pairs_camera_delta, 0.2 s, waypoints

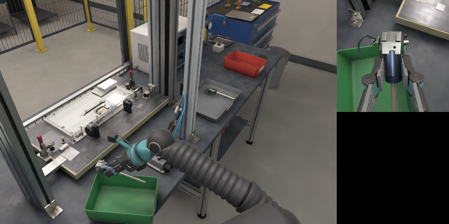R -188 187 887, -71 44 55, 20 -62 76, 22. Camera 1687, 1 -78 -62

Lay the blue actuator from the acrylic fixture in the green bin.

position x=+5 y=+27 z=-5 rotation rx=-2.0 ry=+3.1 rz=-6.7 grip=-22
